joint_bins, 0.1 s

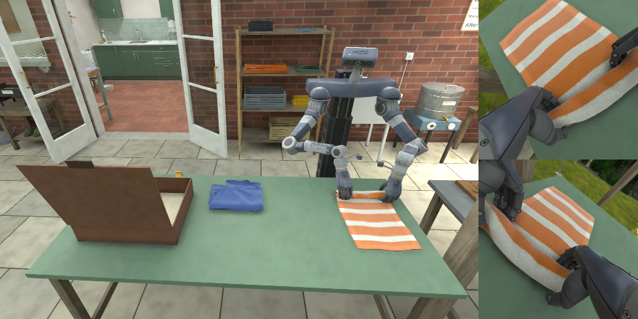R joints 41 51 -82 96 37 -75 45, 504 -98 825, -17 11 -98, 98 11 -15, 58, tips 15 10 124, 21 83 126, 4 83 125, -12 83 122, -28 86 109. L joints 24 58 -66 71 55 -88 34, 522 88 831, -51 -9 -85, -86 13 50, 35, tips 15 -21 124, 21 -72 125, 3 -72 126, -12 -72 122, -28 -75 109. Torso joints 549. Base. Camera 1671 -611 1744, -85 -5 -52, -5 100 -2

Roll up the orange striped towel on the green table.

138 121 118 136 109 138 132 156 128 128 128 128 128 128 128 128 128 128 128 128 128 128 128 128 128 128 128 128 128 128 94 128 128 128 128 128 128 128 128 128 128 128 128 128 128 128 128 128 128 128
